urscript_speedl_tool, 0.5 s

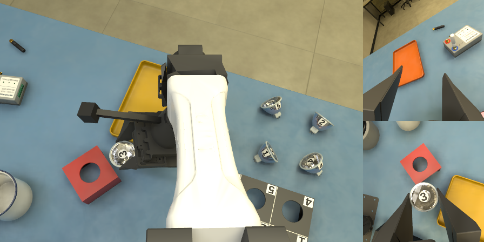R -91 530 155, -46 88 -12, -20 3 98, 49. L -528 530 267, 22 52 83, 62 58 -53, 75. Camera 644, 2 92 38, 100 -3 0

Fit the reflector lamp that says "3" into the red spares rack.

speedl(in_tool([0.037, -0.017, 0.018, 0.00, 0.14, -0.02]), a=5) # right
rq_move(96) # right
speedl(in_tool([0.000, 0.000, 0.000, 0.00, 0.00, 0.00]), a=5) # left
rq_move(0) # left
